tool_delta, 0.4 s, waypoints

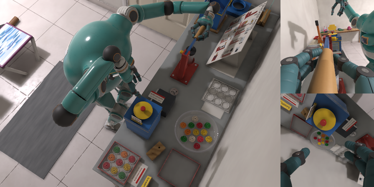R -37 1056 547, 40 90 -15, -8 19 98, 70, tips 0 -44 146, 12 43 146, -12 43 146. L 290 1185 929, -50 3 -86, -85 17 50, 16, tips 0 17 145, 12 -17 146, -12 -16 146. Base. Camera 1440, -2 90 44, 100 2 0

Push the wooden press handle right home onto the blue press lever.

R501499500500500500499t500500500i500500500m500500500 L500500516498501500485t500471485i500523490m500524489 B500500500
